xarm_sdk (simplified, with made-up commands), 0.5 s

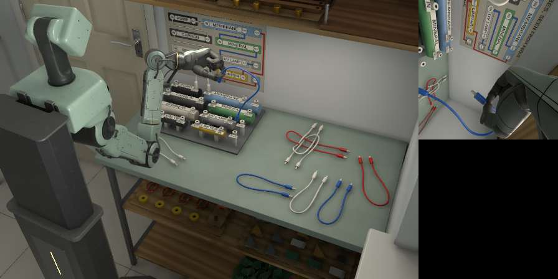R 643 -135 335, 5 -95 -30, 100 5 1, 0, tips 23 46 129, 25 63 131, 8 54 75, -13 52 67. Base. Camera -627 -809 1249, 65 39 -65, 48 -88 -4
arm.set_servo_cartesian([643.3, -134.6, 334.8, 178.9, 72.3, 91.9])
arm.set_gripper_position(0)
arm.move_thumb(23.1, 46.1, 129.5)
arm.move_index(25.2, 62.7, 130.6)
arm.move_middle(8.2, 54.2, 75.5)
arm.move_ring(-13.4, 51.8, 66.9)
base.move(0.0, 0.0, 0.0)

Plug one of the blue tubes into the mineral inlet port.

arm.set_servo_cartesian([586.1, -46.5, 314.9, 179.7, 72.2, 92.1])
arm.move_thumb(26.2, 71.0, 112.7)
arm.move_index(30.0, 40.4, 113.9)
arm.move_ring(-13.5, 51.7, 67.0)
